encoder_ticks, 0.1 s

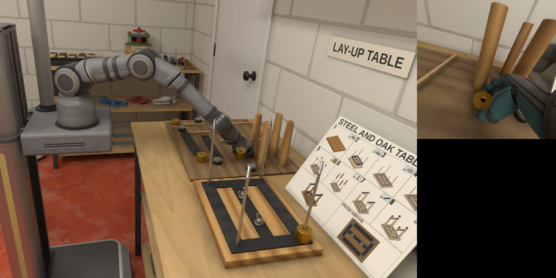R joints 27 65 5 65 62 29 -51, 658 -131 34, 13 48 -87, 96 -26 -1, 31, tips 12 16 104, 20 60 105, 5 60 106. Torso joints 582. Base. Camera 174 -1153 571, 29 87 -40, 96 -28 9
2351,2787,2107,2786,2756,2378,1469,31,12,16,104,20,60,105,5,60,106,582,0,0,2048

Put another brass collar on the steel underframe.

2348,2715,2094,2837,2743,2394,1501,16,14,37,99,19,50,103,4,49,102,582,0,0,2048
